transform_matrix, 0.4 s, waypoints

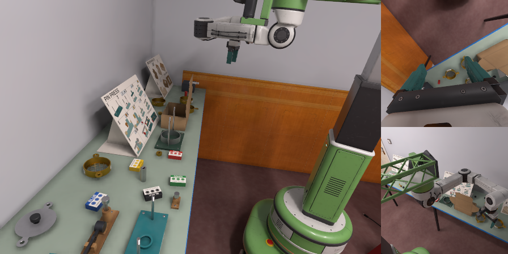R 623 -287 361, 0 0 -100, 0 100 0, 94. Base. Camera 188 1155 586, 38 -81 -44, -88 -47 10
matrix: -1.000 0.000 0.000 0.623 0.000 1.000 0.001 -0.287 0.000 0.001 -1.000 0.361; gripper: 0.094
base: 0.000 0.000 0.000

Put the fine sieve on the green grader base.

matrix: -1.000 0.000 -0.001 0.623 0.000 1.000 0.000 -0.286 0.001 0.000 -1.000 0.361
base: 0.057 -0.001 0.031
